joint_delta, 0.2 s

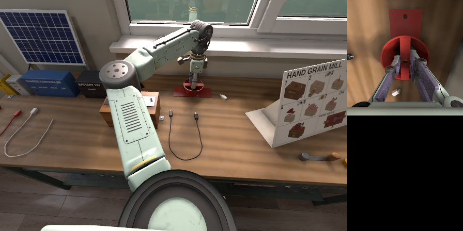R joints -34 96 87 79 -96 -94 43, 816 -65 862, -1 0 -100, 100 1 -1, 20. Torso joints 619. Base. Camera 231 4 1341, 61 4 -79, 6 -100 0

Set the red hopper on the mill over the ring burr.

R500499501500501501500490 B500500500
